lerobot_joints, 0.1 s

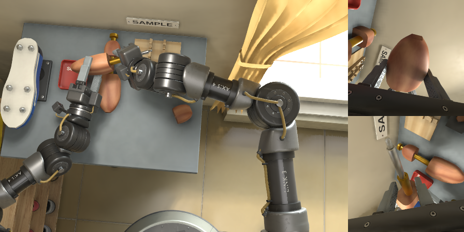R joints 98 12 -90 81 -57 -18 48, 697 12 168, 57 38 -73, -74 -16 -66, 36. L joints 61 34 -85 103 28 -37 -20, 698 89 150, 91 -42 1, 9 21 97, 70. Torso joints 681. Base. Camera 255 -38 1286, 22 -6 -97, -20 -98 1
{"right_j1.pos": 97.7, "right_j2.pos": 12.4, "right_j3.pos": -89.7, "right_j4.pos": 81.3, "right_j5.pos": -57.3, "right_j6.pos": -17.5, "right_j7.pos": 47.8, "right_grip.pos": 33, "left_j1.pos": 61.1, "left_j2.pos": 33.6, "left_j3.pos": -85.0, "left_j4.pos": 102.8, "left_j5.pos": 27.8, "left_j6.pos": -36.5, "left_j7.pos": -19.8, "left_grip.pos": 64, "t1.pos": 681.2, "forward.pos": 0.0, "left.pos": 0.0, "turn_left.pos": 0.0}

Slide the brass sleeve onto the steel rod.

{"right_j1.pos": 97.7, "right_j2.pos": 12.4, "right_j3.pos": -89.7, "right_j4.pos": 81.4, "right_j5.pos": -57.4, "right_j6.pos": -17.6, "right_j7.pos": 47.9, "right_grip.pos": 33, "left_j1.pos": 60.9, "left_j2.pos": 33.6, "left_j3.pos": -84.9, "left_j4.pos": 102.8, "left_j5.pos": 28.3, "left_j6.pos": -36.2, "left_j7.pos": -20.0, "left_grip.pos": 55, "t1.pos": 681.3, "forward.pos": 0.0, "left.pos": 0.0, "turn_left.pos": 0.0}
